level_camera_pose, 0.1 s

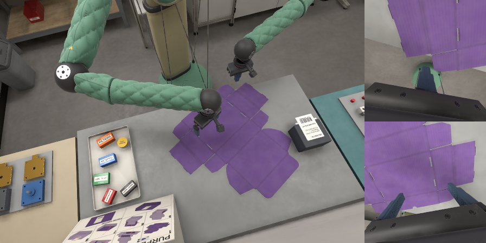R 43 832 356, 0 100 1, -74 0 -67, 110. L 212 891 634, 1 100 1, -95 1 -30, 0. Base. Camera 1802, -7 91 41, 100 8 0
R511708339500600501426500433110 L553723408501600501405501470000 B500500500

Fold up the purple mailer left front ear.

R517721341500600500426500433110 L553730409501600501405501470000
